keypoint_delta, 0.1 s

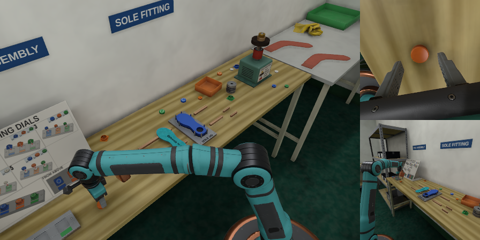R -330 925 542, 0 100 0, -68 0 73, 59. Camera 976, -1 68 74, 100 1 0

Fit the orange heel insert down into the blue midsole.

R500528501
